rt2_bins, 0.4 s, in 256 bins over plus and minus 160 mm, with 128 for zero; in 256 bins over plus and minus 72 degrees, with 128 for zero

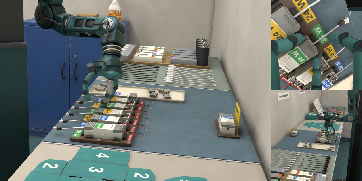R 137 -226 54, -20 16 -97, 14 98 13, 55, tips 0 -37 153, 30 17 152, -32 18 153. Base. Camera -401 -1351 462, 49 82 -28, 86 -50 5

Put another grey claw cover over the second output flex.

0 152 137 147 128 129 138 158 128 128 128 128 128 128 128 128 128 128 128 128
